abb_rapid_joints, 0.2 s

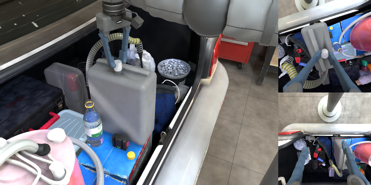R joints 93 54 -66 132 -123 138 -146, 354 -218 675, 0 0 -100, 10 100 0, 124. L joints 90 -10 -94 38 -120 105 -25, 644 -78 516, 1 0 -100, 65 76 0, 25. Camera 440 584 922, 15 -77 -62, -98 -19 0
T_ROB_R: MoveAbsJ [93.2,54.4,-66.4,131.7,-122.8,138.0,-146.0], vmax, fine, tool0;
T_ROB_R: g_MoveTo 124.0;
T_ROB_L: MoveAbsJ [89.6,-9.7,-94.4,38.3,-120.0,104.7,-25.5], vmax, fine, tool0;
T_ROB_L: g_MoveTo 25.2;

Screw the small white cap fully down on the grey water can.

T_ROB_R: MoveAbsJ [93.2,54.3,-66.4,131.7,-122.9,138.0,-145.9], vmax, fine, tool0;
T_ROB_L: MoveAbsJ [90.3,-9.6,-96.8,38.7,-117.0,103.7,-58.2], vmax, fine, tool0;
T_ROB_L: g_MoveTo 14.4;
